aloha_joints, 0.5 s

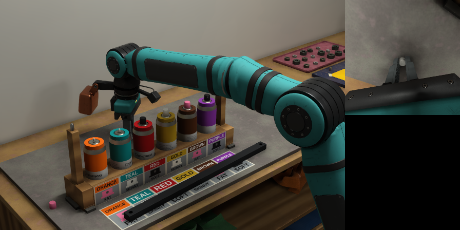R joints 9 21 76 0 82 -32, 858 -130 26, 0 0 -100, -38 92 0, 15. Base. Camera 29 897 738, 49 -75 -44, -84 -55 -1
[0.162, 0.363, 1.335, 0.000, 1.439, -0.553, 0.14, 0.000, 0.000, 0.000]

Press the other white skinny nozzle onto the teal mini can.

[0.158, 0.356, 1.268, 0.000, 1.513, -0.548, 0.00, 0.000, 0.000, 0.000]
